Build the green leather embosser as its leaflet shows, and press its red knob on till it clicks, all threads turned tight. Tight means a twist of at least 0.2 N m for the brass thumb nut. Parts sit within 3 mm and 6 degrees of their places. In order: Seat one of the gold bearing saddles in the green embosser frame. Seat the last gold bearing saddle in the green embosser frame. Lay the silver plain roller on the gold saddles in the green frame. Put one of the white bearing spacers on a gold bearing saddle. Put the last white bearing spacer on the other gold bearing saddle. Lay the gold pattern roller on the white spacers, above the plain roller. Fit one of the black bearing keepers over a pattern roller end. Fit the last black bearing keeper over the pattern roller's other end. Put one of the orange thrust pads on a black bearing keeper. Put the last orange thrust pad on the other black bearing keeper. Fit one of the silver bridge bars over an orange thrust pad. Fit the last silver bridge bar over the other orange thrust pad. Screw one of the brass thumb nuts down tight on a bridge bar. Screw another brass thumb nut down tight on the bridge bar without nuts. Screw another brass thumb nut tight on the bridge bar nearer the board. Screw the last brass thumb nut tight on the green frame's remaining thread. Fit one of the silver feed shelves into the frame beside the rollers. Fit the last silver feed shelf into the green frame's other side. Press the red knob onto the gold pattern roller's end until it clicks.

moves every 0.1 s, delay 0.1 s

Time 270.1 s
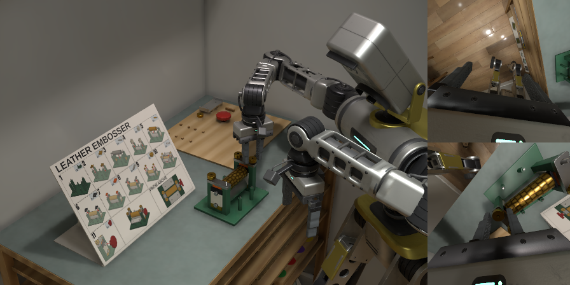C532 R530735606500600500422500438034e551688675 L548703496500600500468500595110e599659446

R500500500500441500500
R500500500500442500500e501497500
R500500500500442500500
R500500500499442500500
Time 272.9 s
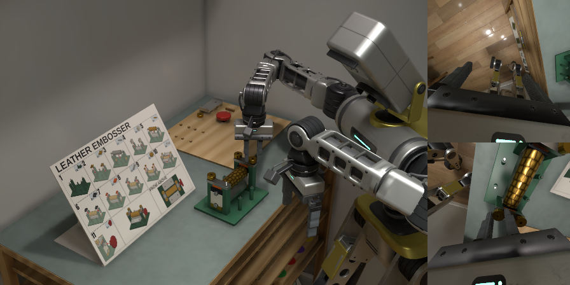C532 R530735606500600500403500525024e551687675 L548703496500600500468500595110e599659446

R499500499500558500500
R499500499500558500500e500498499
R499500499500558500500
R499500500500558500500
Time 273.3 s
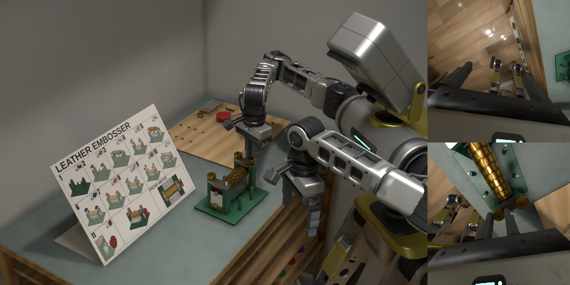C532 R530735606500600500458500591024e551687675 L548703496500600500468500595110e599659446

R498500500500558500500
R498500500500558500500
R498500500500559501500e501498500
R499500500500559501500
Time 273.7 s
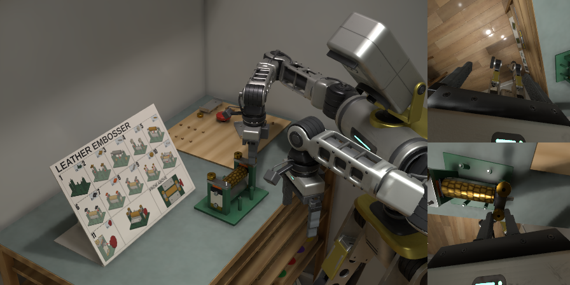C532 R530735606500600500543500590024e551687675 L548703496500600500468500595110e599659446

R499500500500558500500
R499500500500558500500
R499500500501554500500
R499500500501534500500
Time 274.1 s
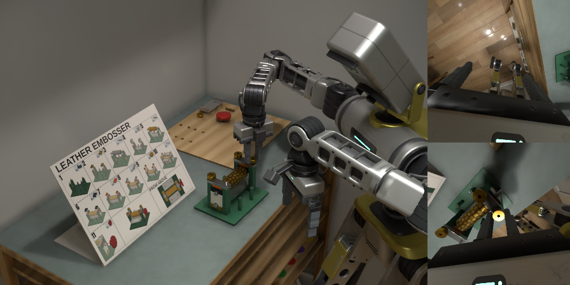C532 R530735606500600500597500525024e551687675 L548703496500600500468500595110e599659446

R499500501500512500500
hold
hold
R499500500500500500510
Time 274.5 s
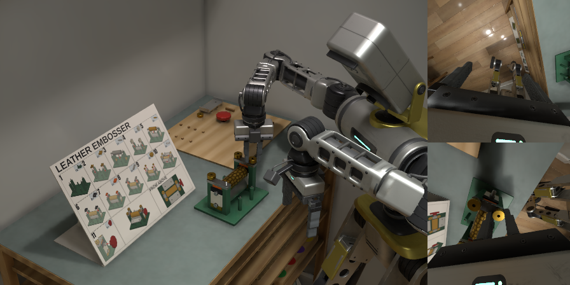C532 R530735606500600500600500505024e551687675 L548703496500600500468500595110e599659446

hold
hold
hold
R500500500500495500500
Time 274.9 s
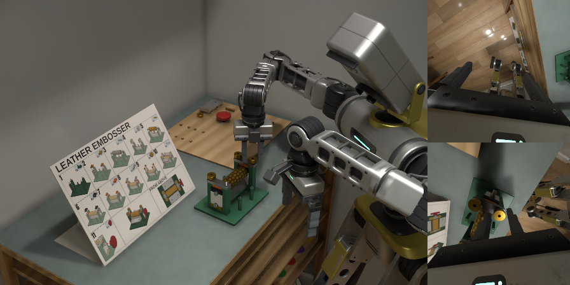C532 R530735606500600500600500505034e551687675 L548703496500600500468500595110e599659446

R500500500500475500500
R500500500500454500500e501497500
R501501500500444500500
R500500500500442500500
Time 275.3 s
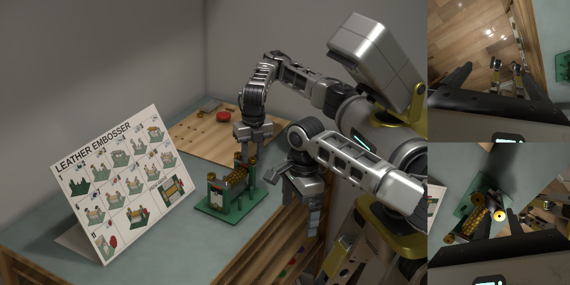C532 R530735606500600500587500550034e551687675 L548703496500600500468500595110e599659446

R500500501500442500500
R500500500500442500500
R500500500500442500500
R500500500500442500500
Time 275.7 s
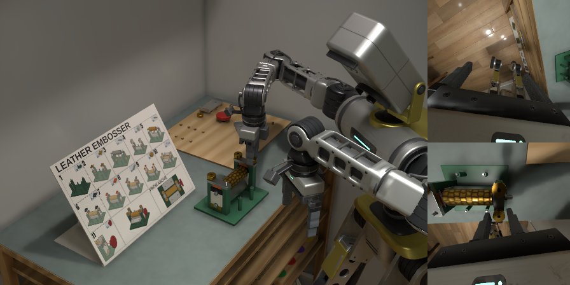C532 R530736606500600500517500599034e551687675 L548703496500600500468500595110e599659446

R500500500500442500500e501498500
R500500500500442500500
R500500500500442500500
R500500500500442500500
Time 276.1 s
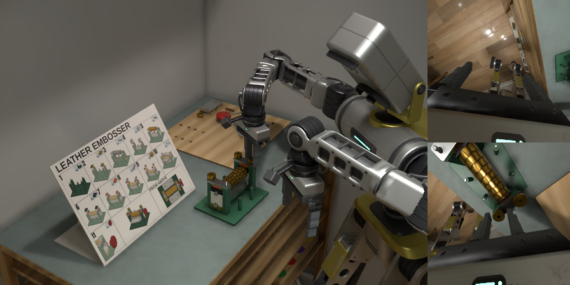C532 R530735606500600500435500576034e551687675 L548703496500600500468500595110e599659446

R500500500500442500500
R500500500500442500500
R500500500500442500500
R500500500500442500500e501498500
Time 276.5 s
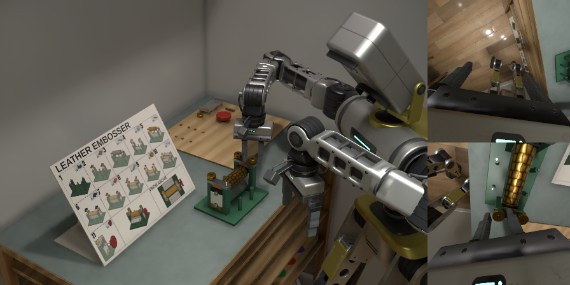C532 R530735606500600500400500498034e551688675 L548703496500600500468500595110e599659446

R500500500500442500500
R500500500500442500500
R500500500500442500500
R500500500500442500500
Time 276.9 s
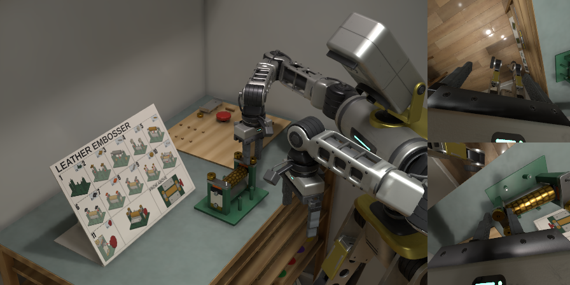C532 R530736606500600500438500422034e551688675 L548703496500600500468500595110e599659446

R500500500500442500500
R500500500500442500500e502497501
R500500500500442500500
R500500500500442500500
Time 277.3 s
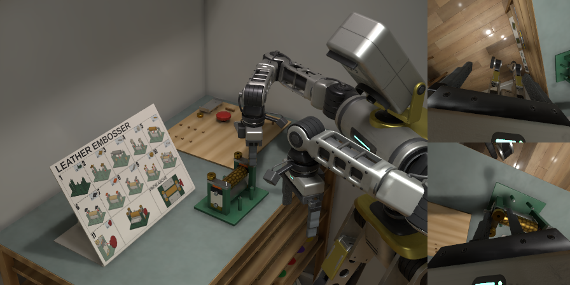C532 R530735606500600500521500402034e551687675 L548703496500600500468500595110e599659446

R500500500500442500500
R500500500499446500500
R500500500499467500500
R500500500500488500466
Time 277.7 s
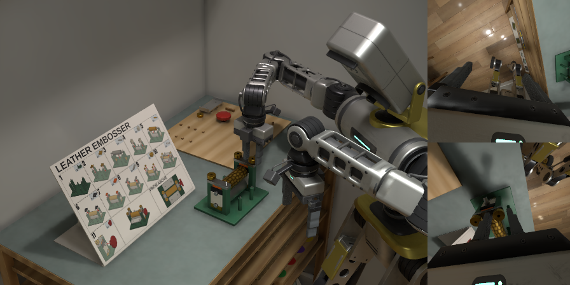C532 R530735606500600500585500448034e551688675 L548703496500600500468500595110e599659446

hold
hold
hold
R499500500500505500500
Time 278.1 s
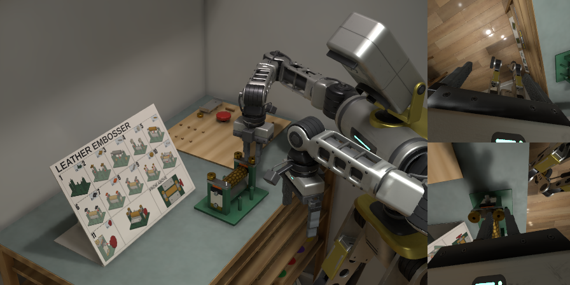C532 R530735606500600500588500452025e551688675 L548703496500600500468500595110e599659446

R499500500500525500500
R499500500500546500500
R500500500500556500500
R500500500500558500500e501497500
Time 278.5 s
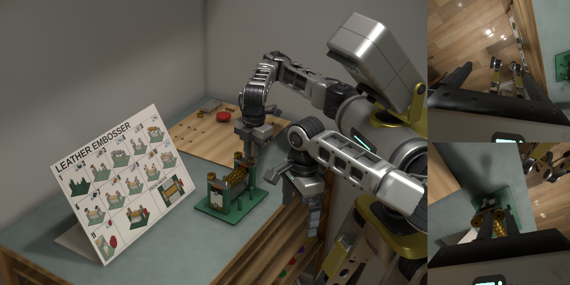C532 R530735606500600500556500417025e551688675 L548703496500600500468500595110e599659446

R500500500500558500500
R500500500500558500500
R500500500500558500500
R500500500500558500500
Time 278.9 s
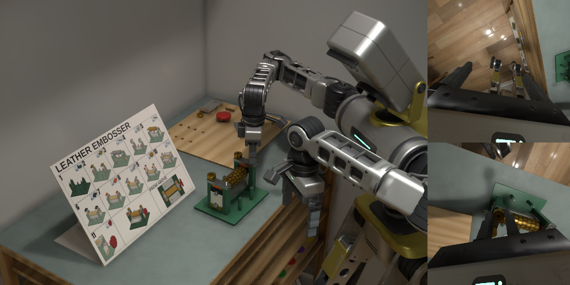C532 R530736606500600500472500404025e551687675 L548703496500600500468500595110e599659446

R500500500500558500500
R500500500500558500500
R500500499500558500500e499497499 Le500500501
R499500499500558500500
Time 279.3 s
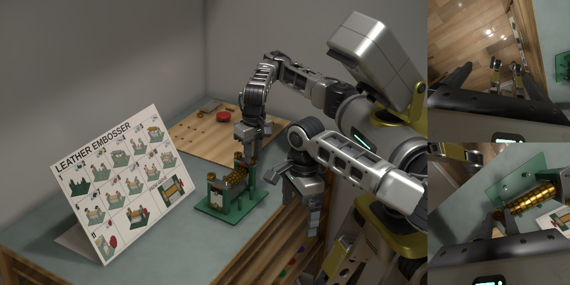C532 R530736606500600500408500460025e551687675 L548703496500600500468500595110e599659446

R499500499500558500500
R499500499500559500500
R499500499500558500500
R499500499500558500500
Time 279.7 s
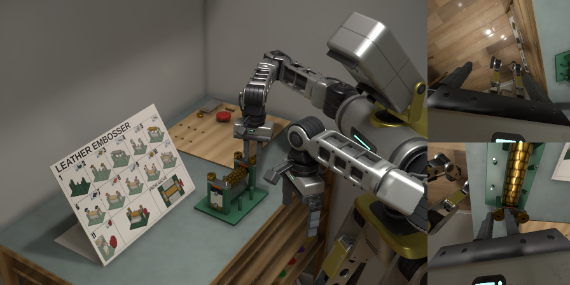C532 R530736606500600500411500546025e551687675 L548703496500600500468500595110e600659446

R499501499500558500500
R499501500500558500500e500497500 Le500500501
R499501500500558500500
R499501500500559500500
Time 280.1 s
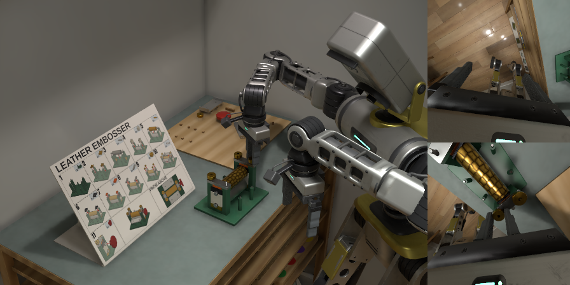C532 R530736606500600500478500598025e551687675 L548703496500600500468500595110e600659446

R499501500500559500500
R499501500500558500500
R499501500500558500500
R499501500500558500500
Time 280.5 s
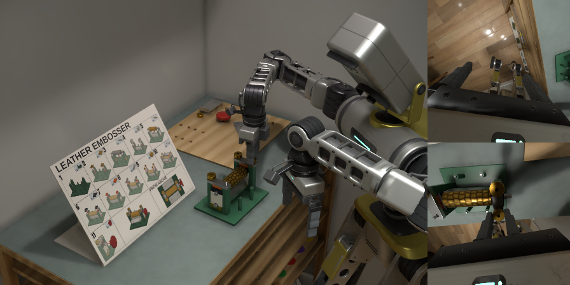C532 R530736606500600500562500579025e551687675 L548703496500600500468500595110e600659446

R499501500501558500500e500497500
R499501500501554500500
R499501500500534500500
R499501500500512500500
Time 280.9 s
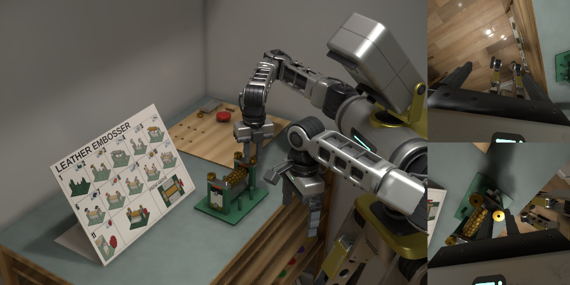C532 R530736606500600500600500510025e551687675 L548703496500600500468500595110e600659446

hold
hold
R499501500500500500510
R499501500500500500509
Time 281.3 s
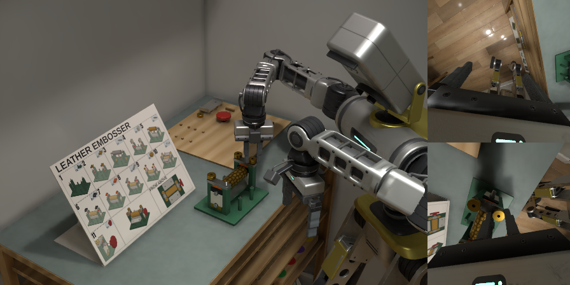C532 R530736606500600500600500505035e551687675 L548703496500600500468500595110e600659446

hold
hold
R500499500500496500500
R500500500500477500500
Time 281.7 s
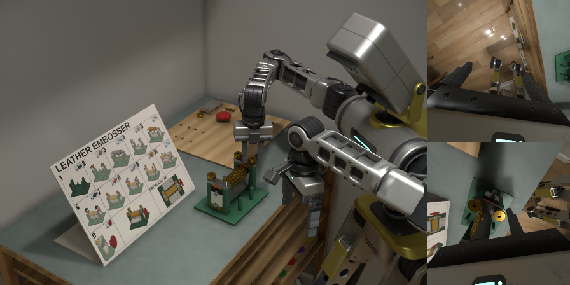C532 R530736606500600500600500507034e551687675 L548703496500600500468500595110e600659446

R500500500500457500500
R500500500500448500500
R500500500500446500500
R500500501500446500500
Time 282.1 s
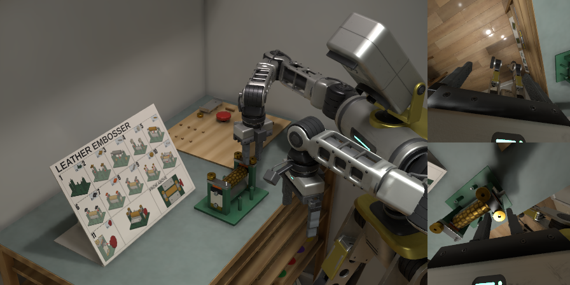C532 R530736606500600500570500571034e551687675 L548703496500600500468500595110e600659446

R500500501500446500500
R500500500500446500500e501498500
R500500500500447500500
R500500500500447500500
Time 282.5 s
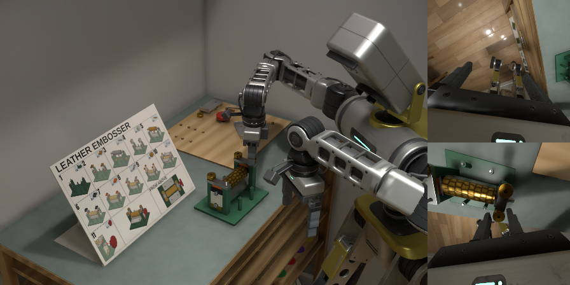C532 R529736606500600500496500600034e551687675 L548703496500600500468500595110e600659446

R501500500500446500500
R500500500500446500500
R500500500500446500500
R500500500500446500500e500497498
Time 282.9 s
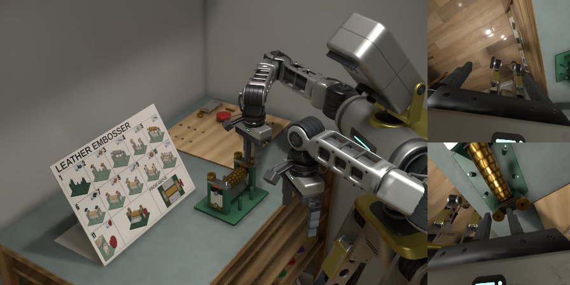C532 R530736606500600500424500566034e551688675 L548703496500600500468500595110e600659446

R500500500500446500500
R500500500500446500500
R500500500500447500500
R500500500500447500500
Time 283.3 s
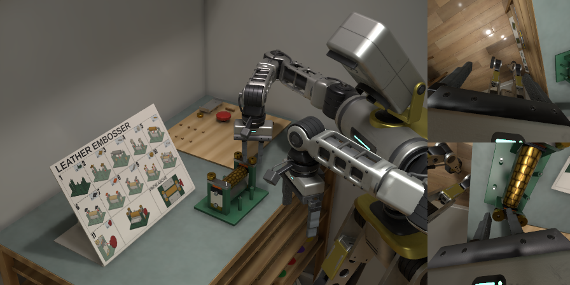C532 R530736606500600500401500490034e551687675 L548703496500600500468500595110e600659446

R500500500500446500500
R500500500500446500500
R500500500500450500500
R500500500500469500500
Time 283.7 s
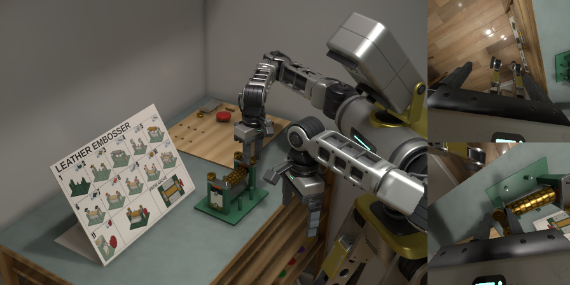C532 R530736606500600500437500422034e551688675 L548703496500600500468500595110e600659446

R500500500500489501466
hold
hold
hold
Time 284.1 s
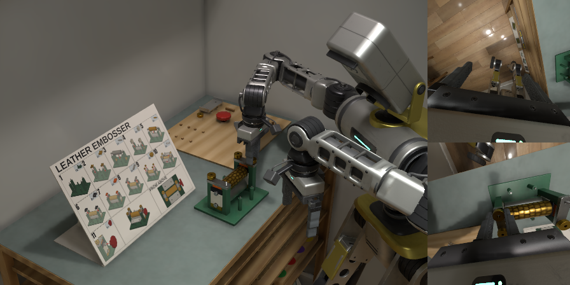C532 R530736606500600500446500416024e551688675 L548703496500600500468500595110e600659446

R499500500500504500500
R499500500500523500500e501497500
R499500500500543500500 Le499503499
R499500500500552500500
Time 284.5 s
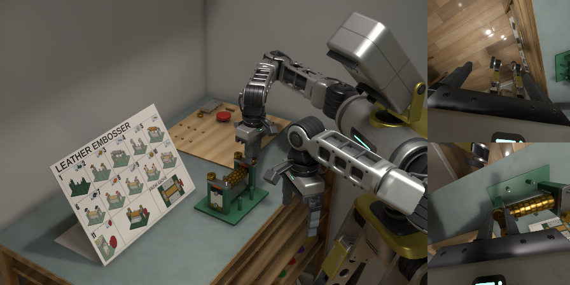C532 R530736606500600500421500439024e551687675 L548703496500600500468500595110e599659446

R499500500500554500500
R499500500500554500500
R499500500500554500500
R499500500500554500500
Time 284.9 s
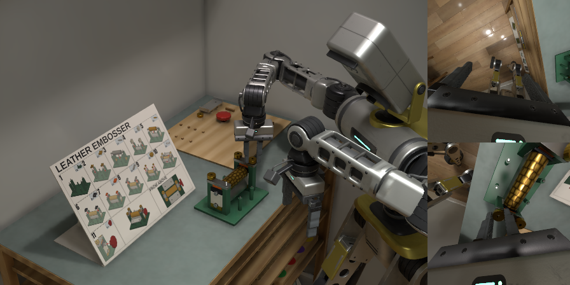C532 R530736606500600500401500515024e551688675 L548703496500600500468500595110e599660446

R499500500500554500500e501497499
R499500500500554500500
R499500500500554500500
R499500500500554500500
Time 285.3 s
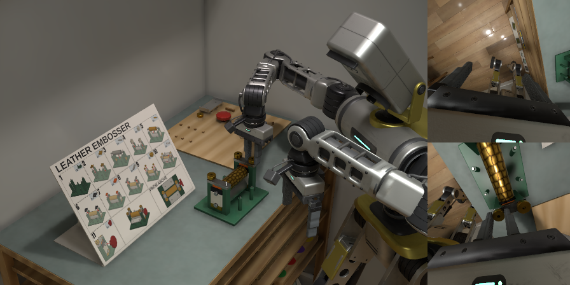C532 R530736606500600500443500582024e551687675 L548703496500600500468500595110e599660446

R499500500500554500500
R499500500500555500500
R499500500500555500500
R499500500501555500500e500496499
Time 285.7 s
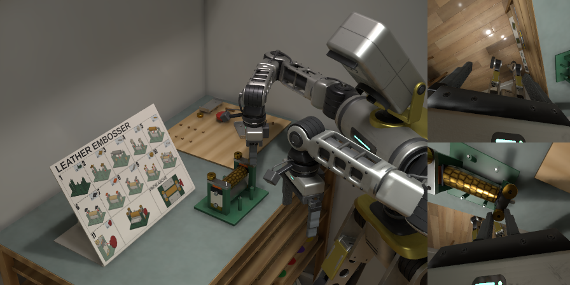C532 R530736606500600500521500598025e551688675 L548703496500600500468500595110e599660446

R500500500501555500500
R500500500500554500500
R500500499499554500500
R500500499500555500500
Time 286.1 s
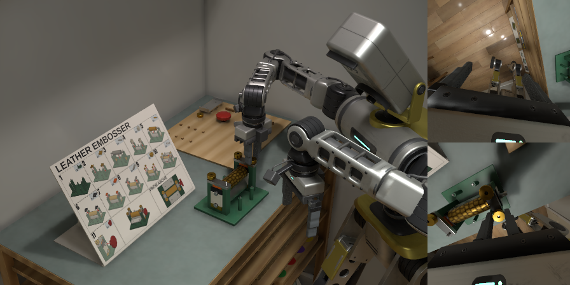C532 R530736606500600500585500552025e551687675 L548703496500600500468500595110e599660446

R499500499500552501500
R499500500500532501500
R499500500500512500500
hold
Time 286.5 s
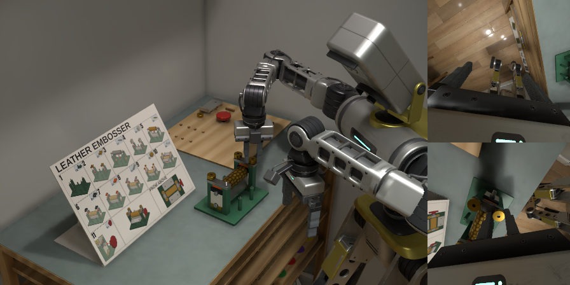C532 R530736606500600500600500506024e551687675 L548703496500600500468500595110e599660446

hold
R499500500500500500510
hold
hold
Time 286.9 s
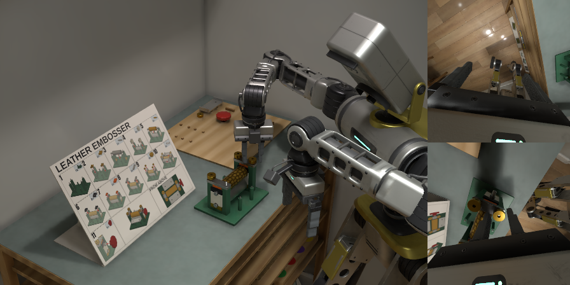C532 R529736606500600500600500505034e551687675 L548703496500600500468500595110e599660446

hold
R500498500
R500491500
R500484502500498500500
R497481511499492500500
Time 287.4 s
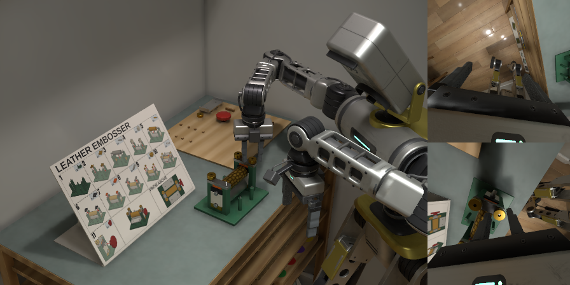C532 R530733606500600500600500506034e551686675 L548703496500600500468500595110e599660446

R492482523498484500500
R487490538497475499500
R483499549497467499500
R483505551497462498500
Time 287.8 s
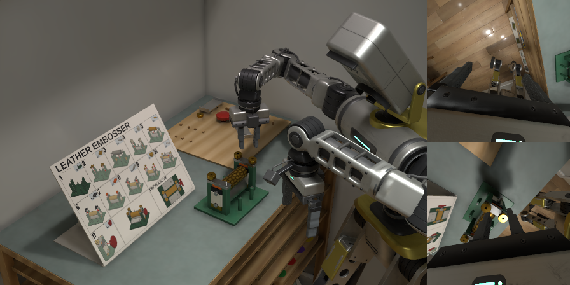C532 R525727619501600497594500534034e563688682 L548703496500600500468500595110e599660446

R485507549497459498500
R485509547497458498500
R485509547498456497500
R486509547499455496500
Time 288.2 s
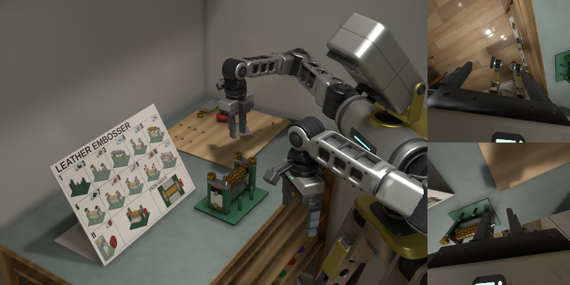C532 R518730640508600494557501582034e572689685 L548703496500600500468500595110e599660446

R486509547499454496500
R486508546500453496500
R485508546501452496500
R484508547502452495500
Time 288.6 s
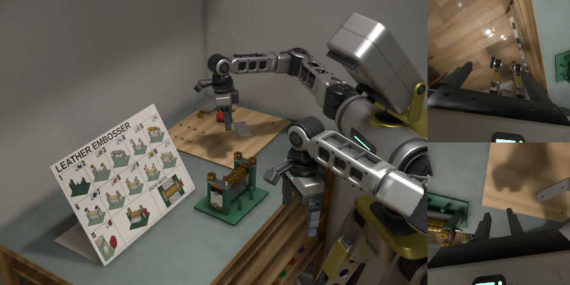C532 R512734661516599501491501600034e570689684 L548703496500600500468500595110e599660446

R484508547503452496500
R483509548503453496500
R482509549504453497500
R480509551505452498500
